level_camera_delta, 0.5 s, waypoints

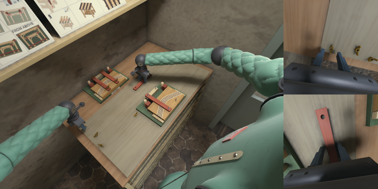R -38 881 805, 0 100 0, -77 0 64, 44. L -431 852 406, 0 100 0, 79 0 -62, 40. Base. Camera 914, -4 80 60, 100 5 0

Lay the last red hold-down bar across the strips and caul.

R500505500500500500500 L500500500 B500500500
